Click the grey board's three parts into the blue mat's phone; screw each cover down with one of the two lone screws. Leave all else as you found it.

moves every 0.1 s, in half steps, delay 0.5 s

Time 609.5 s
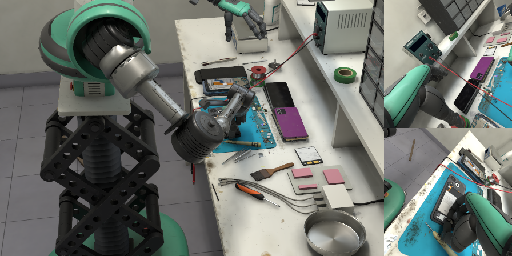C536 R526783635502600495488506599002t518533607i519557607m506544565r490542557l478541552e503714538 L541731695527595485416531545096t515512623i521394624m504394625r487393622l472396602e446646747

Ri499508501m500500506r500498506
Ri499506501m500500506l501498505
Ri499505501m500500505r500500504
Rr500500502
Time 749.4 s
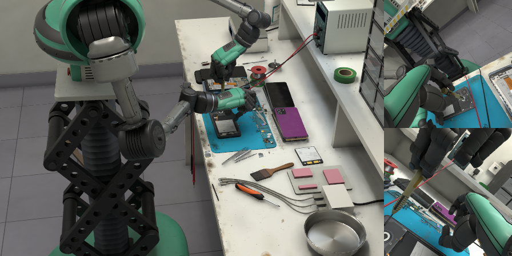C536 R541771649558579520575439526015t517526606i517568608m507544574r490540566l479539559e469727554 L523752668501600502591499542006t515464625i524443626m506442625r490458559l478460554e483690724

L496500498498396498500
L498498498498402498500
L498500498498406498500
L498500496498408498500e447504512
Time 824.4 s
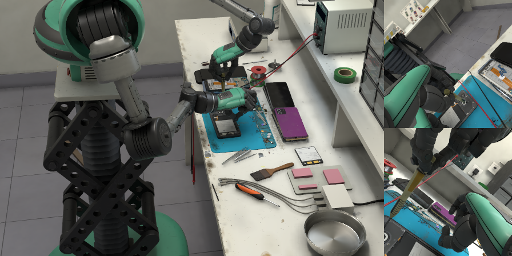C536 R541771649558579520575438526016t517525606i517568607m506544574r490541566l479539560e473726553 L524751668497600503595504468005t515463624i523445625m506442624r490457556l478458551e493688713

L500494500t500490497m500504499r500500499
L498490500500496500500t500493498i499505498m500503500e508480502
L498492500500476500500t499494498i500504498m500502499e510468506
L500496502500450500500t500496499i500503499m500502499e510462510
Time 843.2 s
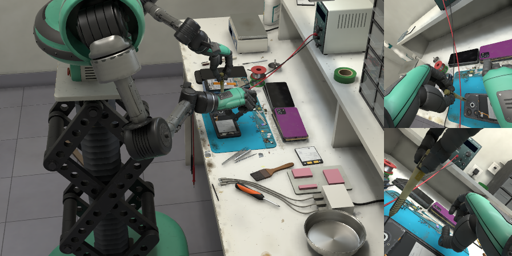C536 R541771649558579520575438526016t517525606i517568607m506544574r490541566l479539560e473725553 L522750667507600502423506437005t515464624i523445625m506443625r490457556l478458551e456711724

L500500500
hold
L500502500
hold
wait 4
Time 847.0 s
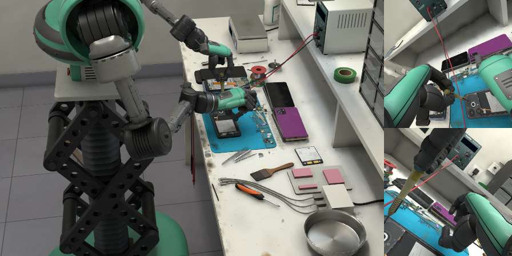C536 R541771649558579520575438526016t517525606i517568607m506544574r490541566l479539560e473725552 L522751667508600501404508474004t515463624i524445625m506443625r490457556l478458551e450698737

L504502504496588506500
L504504504498590506500
L506504502502604498500t500488496i498506498
L506504500502610494500t500486495m500507497
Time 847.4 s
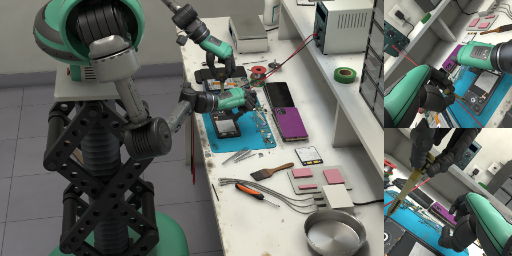C536 R541771649558579520575438526016t517525606i517568607m506544574r490541566l479539560e473725552 L521751667506600498411507545005t515464624i524445624m506443624r490457556l478458551e447682746

L504504498500606498500t501486495i498507497
L502504498502602502500
L504504498502600504500
L504504498502600504500
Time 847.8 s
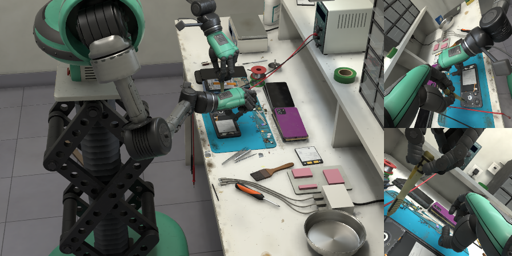C536 R541771649558579520575438526016t517525606i517568607m506544574r490541566l479539560e473725553 L522751668502600495459505591004t515463624i524445624m506443624r490457556l478458551e455680745

L504504498502600502500t502485495i499508497
L504504498504600502500m500508497
L502506498504600502500i498508497
L502504498504600502500
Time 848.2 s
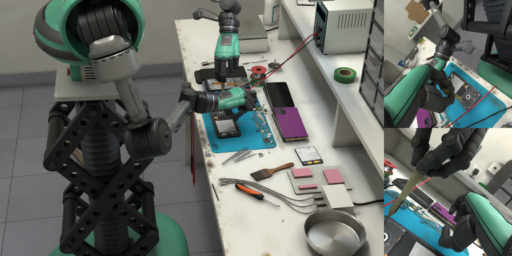C536 R541771649558579520575438526016t517525606i517568607m506544574r490541566l479539560e473725553 L522751668501600495535504594004t514463624i523445624m506443624r490457556l478458551e470686736

L502504498502600502500
L502504498502600502500
L500504498502596500500t501486496m500507497
L500502498502580500500
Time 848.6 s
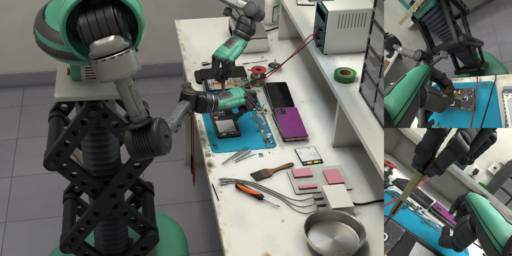C536 R541771649558579520575438526016t517525606i517568607m506544574r490541566l479539560e473725553 L523751668497600496588504547004t515463624i524445624m506443624r490457556l478458551e485688723

L500502498502560500500t501487496i499507498
L500502498502532500500m499506497
L500502498502512500500t501489496i499506498
L500504500t501491497m499505498
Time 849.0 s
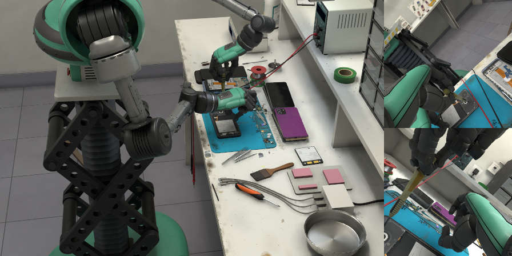C536 R541771649558579520575438526016t517525606i517568607m506544574r490541566l479539560e473725553 L524751668496600499597504476004t515463624i523445624m506443625r490457556l478458551e493687714

Lt501492497i498505498m500504498
hold
L500498500
L500494500t501489497m500505498e504492500
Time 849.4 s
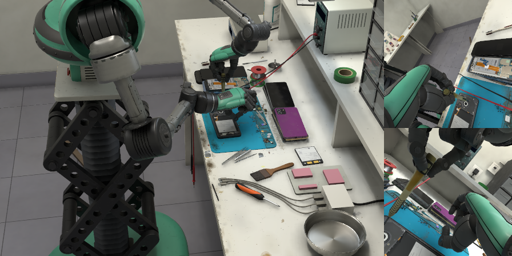C536 R541771649558579520575438526016t517525606i517568607m506544574r490541566l479539560e473725553 L524751667496600501583504444004t515463624i524445625m506443625r490457556l478458551e495686712

L500492500500488502500t501490497e508480502
L500494500500466502500t501492497i499504498m500504498e508470508
L500496502500440500500e505460518
L498498506498414500500i499505498e490470534
L498498506498398500500t501489497i499506498m500505498
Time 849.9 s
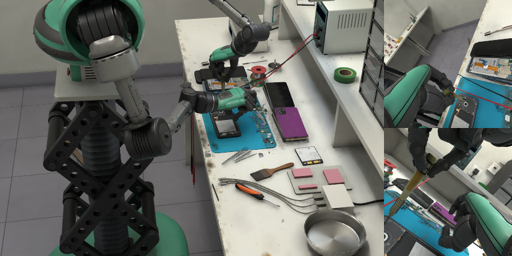C536 R541771649558579520575438526016t517525606i517568607m506544574r490541566l479539560e473725552 L524751667496600502582504443005t515464624i523445625m506443624r490457556l478458551e495685712

L498498506496392500500t502484495i499508497m500507497
L496498506496392500500t502483494i498509497m500508496
L494498504498392500500
L494498502498392500500t501485495i498508497
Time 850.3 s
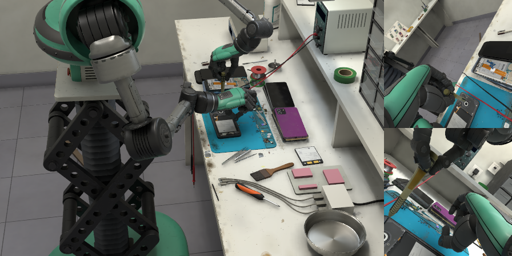C536 R541771649558579520575438526016t517525606i517568607m506544574r490541566l479539560e473726552 L524750667496600501596504472005t515464624i523445624m506443624r490457556l478458551e495678716

L496498502498392500500t501486496m500507497
L496498502498392500500t501487496i498507497e413482562
L494498500498392498500t501488496m500506497
L494498498498398498500t501490497i499505498m499505498
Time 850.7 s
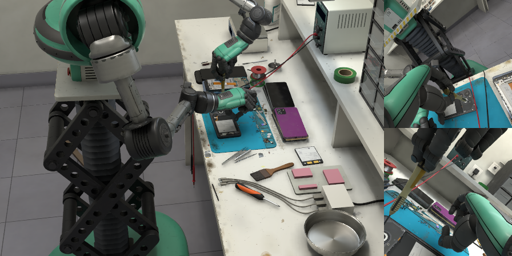C536 R541771649558579520575438526016t517525606i517568607m506544574r490541566l479539560e473725552 L523750668497600496587505548004t515463624i524445625m506443625r490457556l478458551e484681729

L494500496498410498500t501491497
L496500496498418498500t501492497i499505498m500504498
L498498496498424498500
L498498496498430498500t501493498i499504499
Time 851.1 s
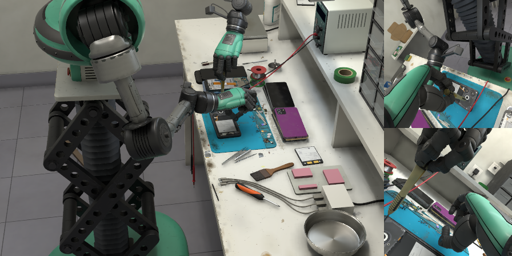C536 R541771649558579520575438526016t517525606i517568607m506544574r490541566l479539560e473725552 L523750669500600495526505596005t515463624i523445625m507442625r490457556l478458551e466678742

L498500494498434500500t502491497i499505498m500505498e468518505
L498500494498430500500t502488497i499506498m499506498e468540497
L500500496500422500500e470558489
L504498496500414498500
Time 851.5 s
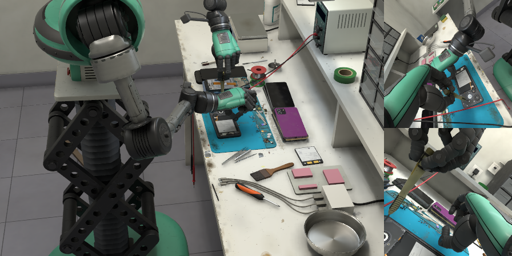C536 R541771649558579520575438526016t517525606i517568607m506544574r490541566l479539560e473725553 L522750668504600496461505592005t514464624i524445625m506442625r490457556l478458551e454674747

L506500496500404498500t501490497i498505498m500505498
L506500496500394498500t501493497m500504498
L506500496500390498500t501495498i499504498m501503498
L506500498502392500500i499503499
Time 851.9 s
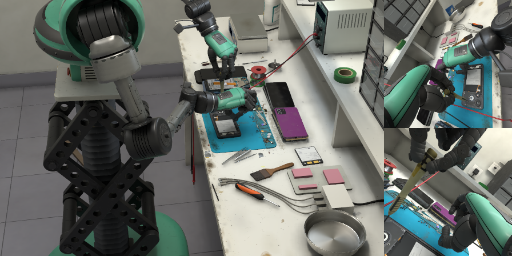C536 R541771649558579520575438526016t517525606i517568607m506544574r490541566l479539560e473726552 L521750667505600498421505561005t515463624i524445625m506443625r490457556l478458551e448681746

L504502498502410502500t501493498i499503499
L502502498502430502500t501489496i499505498m500505498
L500502498504460502500t501488496i499506498
hold
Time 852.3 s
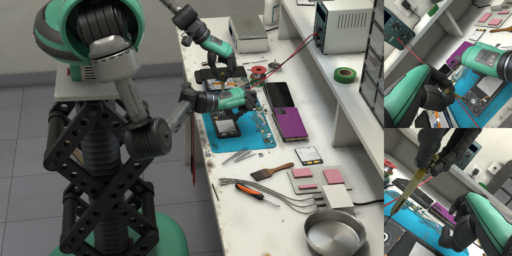C536 R541771649558579520575438526016t517525606i517568607m506544574r490541566l479539560e473726552 L522750666506600501400506494005t515464624i523445625m506443625r490457556l478458551e451699736

L498500500502498500500i498507497m499506497
hold
hold
Lt502492498i499504499m500504499
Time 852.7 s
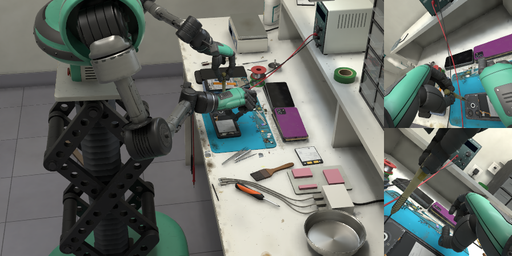C536 R541771649558579520575438526016t517525606i517568607m506544574r490541566l479539560e473726553 L523750666504600504421505439005t515463624i524445625m507442625r490457556l478458551e457713721

Lt502493498
Lm500503499
Lt501493498
Lt500494498
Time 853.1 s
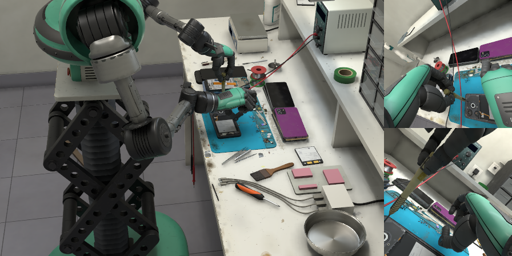C536 R541771649558579520575438526016t517525606i517568607m506544574r490541566l479539560e473726553 L523751666504600505423506437005t515463624i523445625m506443624r490457556l478458551e458713721

hold
hold
L502500498i499504499
hold
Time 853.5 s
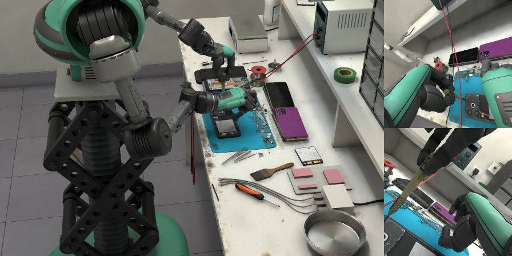C536 R541771649558579520575438526016t517525606i517568607m506544574r490541566l479539560e473726552 L523751666504600505423506437005t515464624i523444625m506443625r490457556l478458551e458713721

L502502498
hold
hold
hold
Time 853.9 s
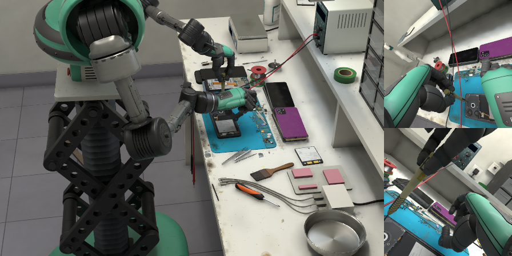C536 R541771649558579520575438526016t517525606i517568607m506544574r490541566l479539560e473726552 L523751666504600505423506437005t515464624i523445625m506443625r490457556l478458551e458713721

hold
hold
hold
L498500506492500498500
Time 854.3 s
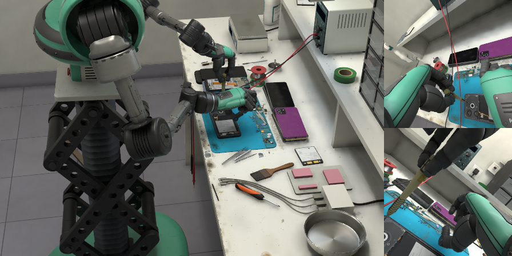C536 R541771649558579520575438526016t517525606i517568607m506544574r490541566l479539560e473726552 L524751666504600505423506437005t515464624i523445625m506443625r490457556l478458551e458713720

L495498512488500493500
L496498510490500496500
L498498504496500498500
hold
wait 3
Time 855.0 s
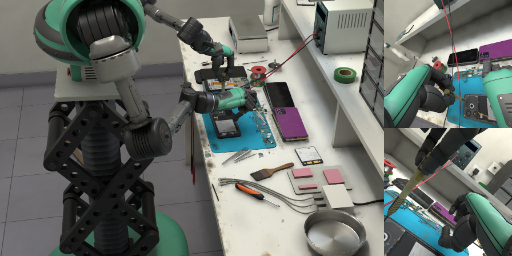C536 R541771649558579520575438526016t517525606i517568607m506544574r490541566l479539560e473725552 L523751667506600499423504437005t515464624i523445625m506443625r490457556l478458551e455712724

hold
hold
L500500500
hold
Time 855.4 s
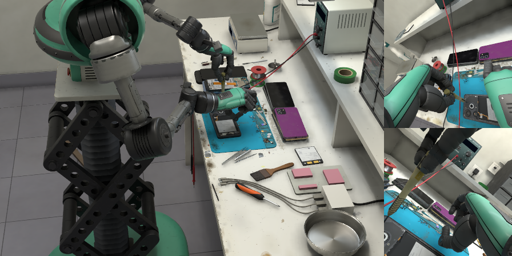C536 R541771649558579520575438526016t517525606i517568607m506544574r490541566l479539560e473726552 L523751667506600499423504437005t515464624i523445625m506443625r490457556l478458551e454712724

L500500502
hold
hold
Li499504498m500502499
L500500498
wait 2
L500498500
hold
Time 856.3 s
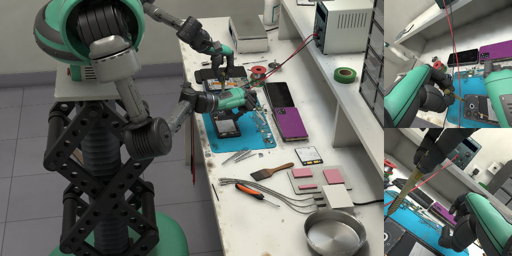C536 R541771649558579520575438526016t517525606i517568607m506544574r490541566l479539560e473726552 L523751667506600499423504437005t515464624i523445625m506443625r490457556l478458551e454712724

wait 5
L498500502
L496500504
hold
hold
hold
L498498500
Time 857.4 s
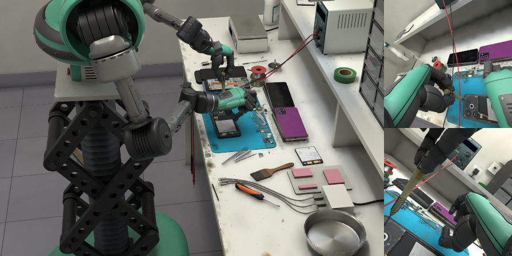C536 R541771649558579520575438526016t517525606i517568607m506544574r490541566l479539560e473726552 L523751667506600499423504437005t515464624i523445625m506442625r490457556l478458551e454712724

hold
hold
L500500500
hold
hold
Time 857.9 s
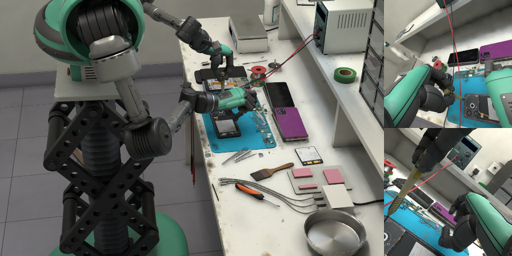C536 R541771649558579520575438526016t517525606i517568607m506544574r490541566l479539560e473726552 L523751668506600499423504437005t515464624i523445625m506442625r490457556l478458551e454712724

hold
hold
hold
hold
L502500500
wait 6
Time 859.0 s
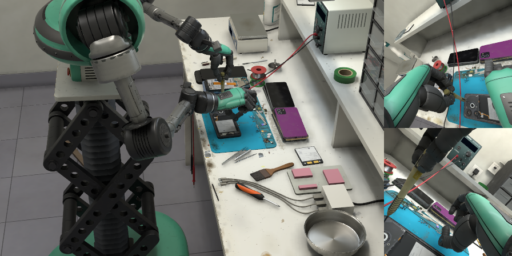C536 R541771649558579520575438526016t517525606i517568607m506544574r490541566l479539560e473726552 L523751668506600499423504437005t515464624i523445625m506442625r490457556l478458551e454712724

hold
hold
L500500500
hold
hold
L500498500
L500496500
L498496500
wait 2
L500500500
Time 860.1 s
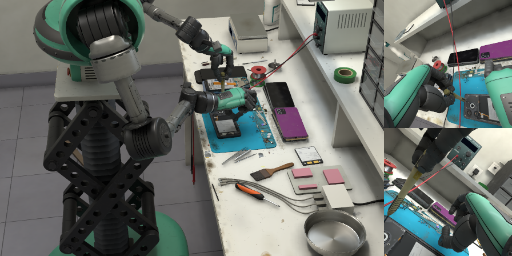C536 R541771649558579520575438526016t517525606i517568607m506544574r490541566l479539560e473726552 L523751668506600499423504437005t515464624i523445625m506442625r490457556l478458551e454712724

hold
hold
hold
hold
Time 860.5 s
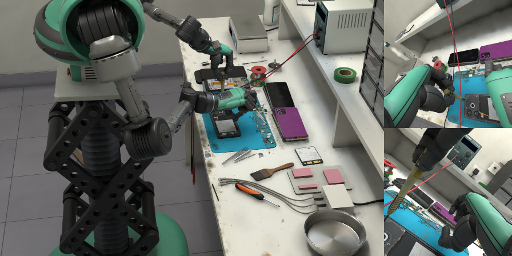C536 R541771649558579520575438526016t517525606i517568607m506544574r490541566l479539560e473726552 L522751668506600499423504437005t515464624i523445625m506442625r490457556l478458551e454712724

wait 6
L502500500
hold
hold
hold
L498498498
hold
L498500500
Le504496504
hold
hold
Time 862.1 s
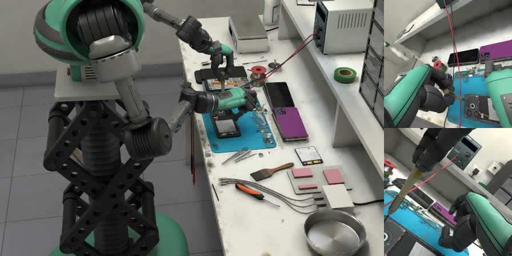C536 R541771649558579520575438526016t517525606i517568607m506544574r490541566l479539560e473726552 L523751668506600499423504437005t515464624i523445625m506442625r490457556l478458551e454712724

hold
hold
hold
hold
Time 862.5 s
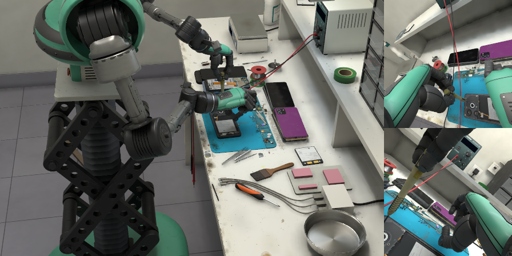C536 R541771649558579520575438526016t517525606i517568607m506544574r490541566l479539560e473726552 L523751668507600499423504436005t515464624i523445625m506442625r490457556l478458551e454711725

hold
L500502500
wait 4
L498502500
hold
L500500500
